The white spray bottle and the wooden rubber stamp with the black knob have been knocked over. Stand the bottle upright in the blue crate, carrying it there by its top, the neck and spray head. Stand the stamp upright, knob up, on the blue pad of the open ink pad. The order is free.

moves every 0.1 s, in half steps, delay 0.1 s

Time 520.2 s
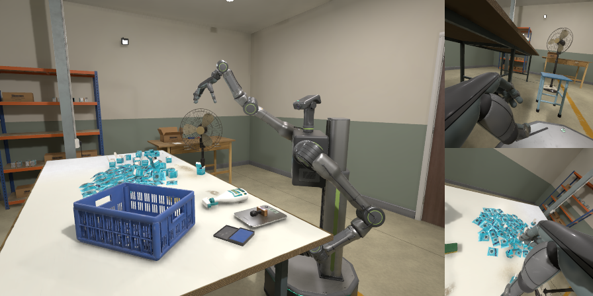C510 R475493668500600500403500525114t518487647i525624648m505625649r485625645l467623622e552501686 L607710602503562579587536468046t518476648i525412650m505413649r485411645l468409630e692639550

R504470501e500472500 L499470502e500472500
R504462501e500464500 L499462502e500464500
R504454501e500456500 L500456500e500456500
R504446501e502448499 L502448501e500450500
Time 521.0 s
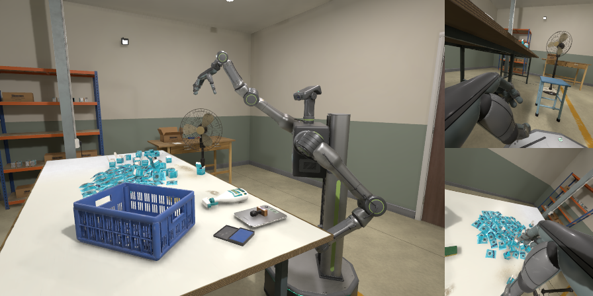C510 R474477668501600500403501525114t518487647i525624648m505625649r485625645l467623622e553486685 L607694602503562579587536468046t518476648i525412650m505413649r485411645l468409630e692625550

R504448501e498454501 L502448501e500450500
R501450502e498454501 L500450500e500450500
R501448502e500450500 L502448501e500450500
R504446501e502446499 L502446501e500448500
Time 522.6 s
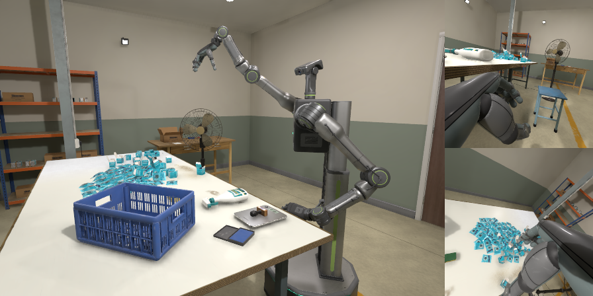C510 R475440668500600500403500525114t518487647i525624648m505625649r485625645l467623622e554448685 L607658602503562579587536468046t518476648i525412650m505413649r485411645l468409630e692588550

R504444501e502444499 L501444502e500446500
R506444502e500448500 L502444501e500448500
R505444504e500446500 L502444501e500448500
R505444504e502446501 L502444501e500448500
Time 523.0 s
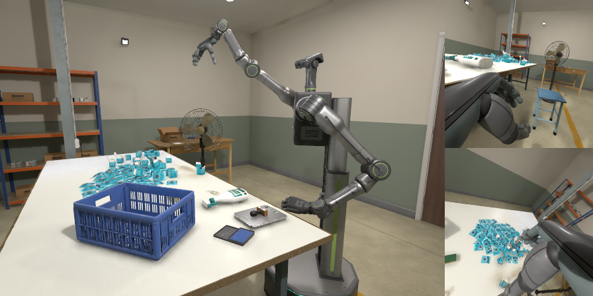C510 R475431668500600500403500525114t518487647i525624648m505625649r485625645l467623622e554439685 L607649602503562579587536468046t518476648i525412650m505413649r485411645l468409630e692579550

R503448503e500448500 L502448501e500450500
R504448501e500450500 L502448501e500450500
R504448501e498450499 L502450501e500450500
R503448503e498450501 L501448502e498450501
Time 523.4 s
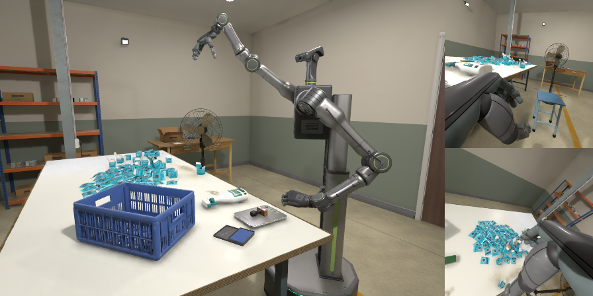C510 R474422668500600500403500525114t518487647i525624648m505625649r485625645l467623622e554430685 L607640602503562579587536468046t518476648i525412650m505413649r485411645l468409630e692570550

R505446504e500448500 L501446502e499448502
R505446504e502446501 L502446501e500448500
R505444504e502446499 L502446501e500448500
R506444502e502446499 L502446501e500448500
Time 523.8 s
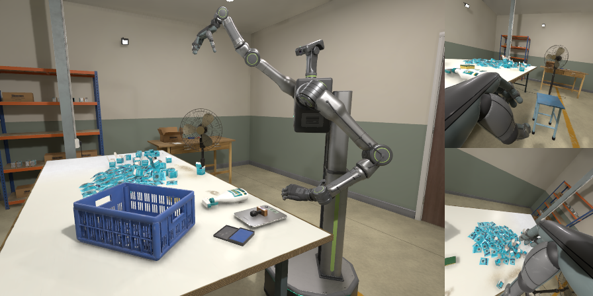C510 R474413668500600500403500525114t518487647i525624648m505625649r485625645l467623622e554421685 L607630602503562579587536468046t518476648i525412650m505413649r485411645l468409630e692561550

R504446501e500448500 L502448501e500448500
R504448501e498450501 L502448501e499448502
R503450503e495454503 L502450501e498448501
R503452503e491460504 L501452502e498450501
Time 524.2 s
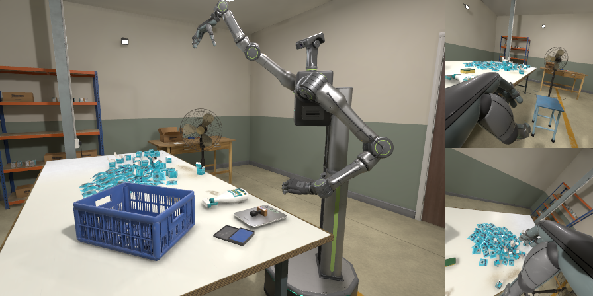C510 R475404668500600500403500525114t518487647i525624648m505625649r485625645l467623622e554412685 L607621602503562579587536468046t518476648i525412650m505413649r485411645l468409630e692552550

R505458504e486468506 L501458502e494454500
R505464504e490474506 L501464502e496462501
R505474504e495478503 L502474501e498474499
R503482503e500482500 L502482501e500484500
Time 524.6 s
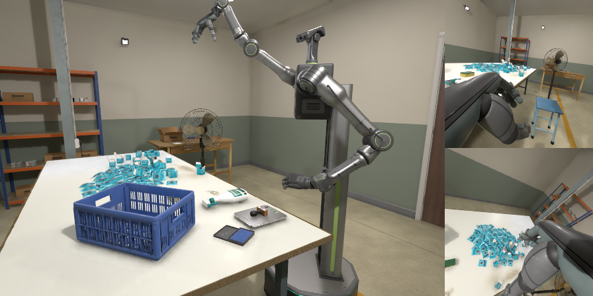C510 R474397668500600500403500525114t518487647i525624648m505625649r485625645l467623622e552406686 L607615602503562579587536468046t518476648i525412650m505413649r485411645l468409630e692543550

Re502490499
hold
R506496502
hold
hold
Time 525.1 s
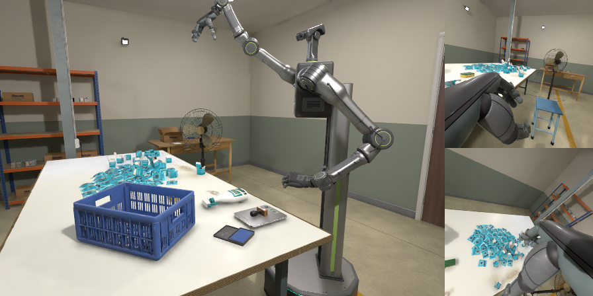C510 R474395668500600500403500525114t518487647i525624648m505625649r485625645l467623622e552404686 L607613602503562579587536468046t518476648i525412650m505413649r485411645l468409630e691541550

L482484482495504503500
L459470461489510503500
L434458440482516505500
L421454428480518505500
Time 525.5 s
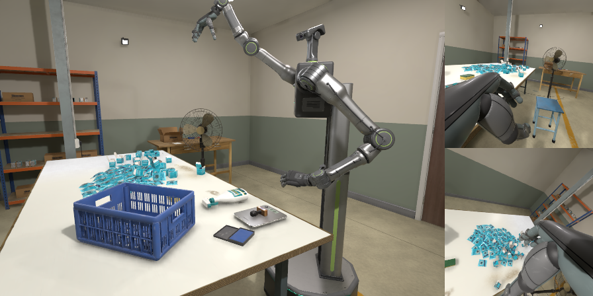C510 R475395669500600500403500525114t518487647i525624648m505625649r485625645l467623622e552404686 L603610598505565576586536463046t518476648i525412650m505413649r485411645l468409630e690541546

L412456421479518507500
L411458419479518507500
L409464418477518506500
L409470418477518506500
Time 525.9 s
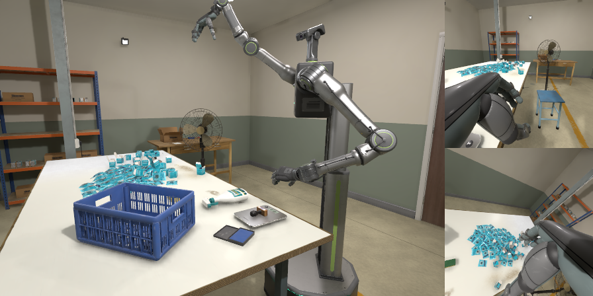C510 R474395668500600500403500525114t518487647i525624648m505625649r485625645l467623622e552404686 L588604583512574566580533449046t518476648i525412650m505413649r485411645l468409630e677541522

L409478416477520508500
L409486416477520508500
L407492416477520508500
L407500416477518506500
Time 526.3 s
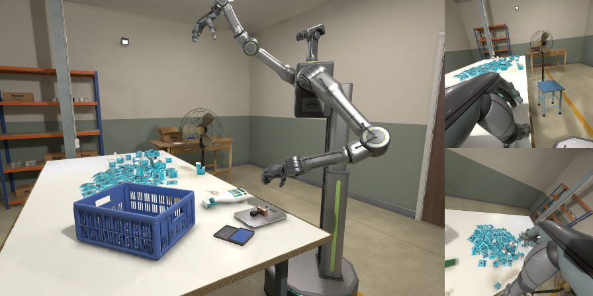C510 R474395668500600500403500525114t518487647i525624648m505625649r485625645l467623622e552404686 L571601567516583554571528436046t518476648i525412650m505413649r485411645l468409630e657537500

L407510416477518506500
L411520419477518506500
L414532422477518508500
L419542425477518506500
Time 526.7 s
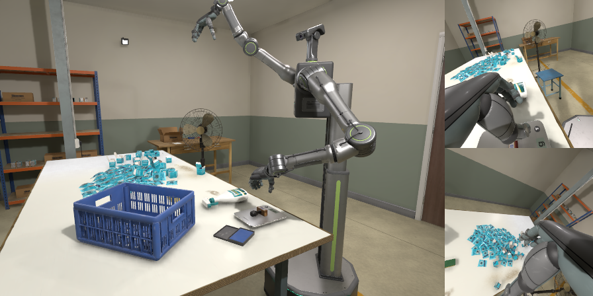C510 R474395668500600500403500525114t518487647i525624648m505625649r485625645l467623622e552404686 L555604552519589541562521425046t518476648i525412650m505413649r485411645l468409630e637534489

L429548434479518507500
L439550443482516505500
L450548457484514506500
L462542466486512504500
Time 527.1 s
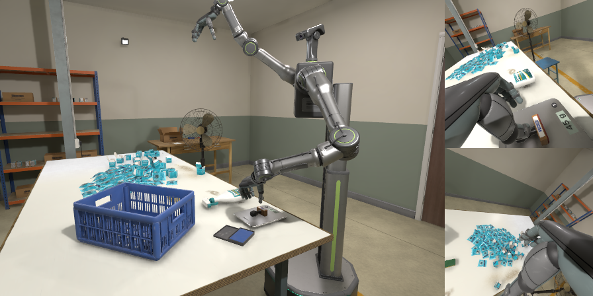C510 R474395668500600500403500525114t518487647i525624648m505625649r485625645l467623622e552404686 L542613540519594529554514417046t518476648i525412650m505413649r485411645l468409630e622537489

L477526479
L490510491493504502500
L501500498496500501500
hold
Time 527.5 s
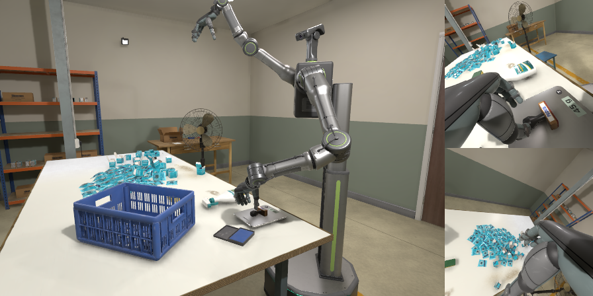C510 R474395668500600500403500525114t518487647i525624648m505625649r485625645l467623622e552404686 L538617536519595523550511414046t518476648i525412650m505413649r485411645l468409630e616540492

hold
L506518502
L508540502500498500500
L509554505
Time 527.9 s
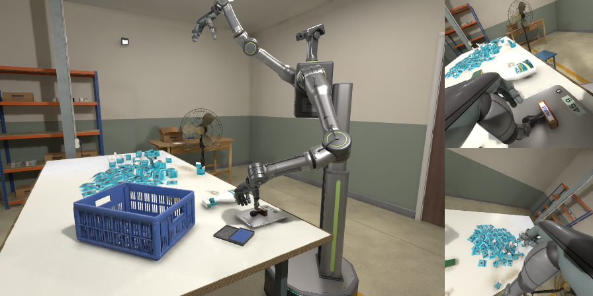C510 R474395668500600500403500525114t518487647i525624648m505625649r485625645l467623622e552404687 L539619536519596522550510414046t518476648i525412650m505413649r485411645l468409630e616540492

L509552507
L509542507
L509532507
L505518504
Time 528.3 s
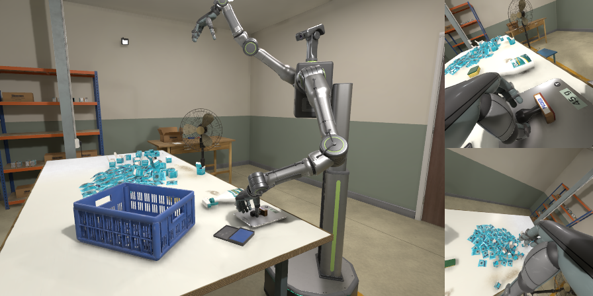C510 R474395668500600500403500525114t518487647i525624648m505625649r485625645l467623622e552404686 L540628537519595523551511414046t518476648i525412650m505413649r485411645l468409630e616546497

L503508503
hold
Lt499501500
hold
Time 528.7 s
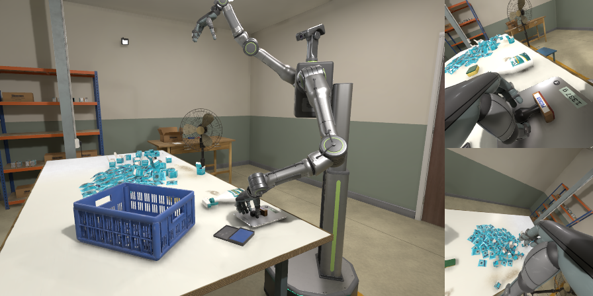C510 R475395668500600500403500525114t518487647i525624648m505625649r485625645l467623622e552404686 L540629537519596522550509414046t519476648i525412650m505413649r485411645l468409630e615546499

Lt499499500i500503500m500502500r500502500l500501500
Lt499496500i500506500m500505500r500505500l500505500
Li500506500r500505500
Li500506500m500505500r500505500l500505500
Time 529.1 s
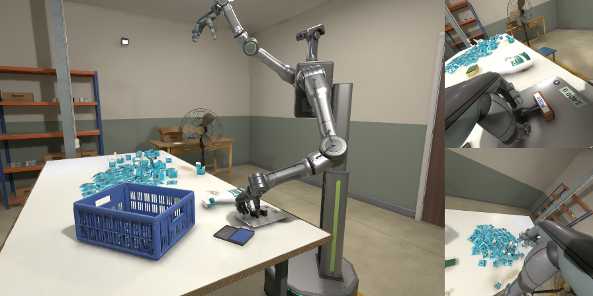C510 R474395668500600500403500525114t518487647i525624648m505625649r485625645l467623622e552404686 L540629537519596521550509414042t519475648i525416650m505416649r485414645l468412630e615547499

Lt499496500i500506500m500505500r500505500l500505500
L503506503i500506500m500505500r500505500l500505500
Lt499496500i500506500m500505500r500505500l500505500
Lt499495500i500506500m500505500r500505500l500505500
